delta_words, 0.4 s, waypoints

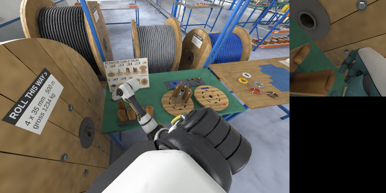R -184 583 431, -5 94 34, -99 0 -16, 22, tips 16 21 107, 17 72 108, 6 44 74, -10 41 66, -21 39 59. Base. Head -41 51. Camera 1546, 0 78 63, 100 0 0

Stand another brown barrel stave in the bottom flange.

R left 1 down 16 tipaway 0 open 1t500500500i500500500m500500500r500500500l500500500 B500500500
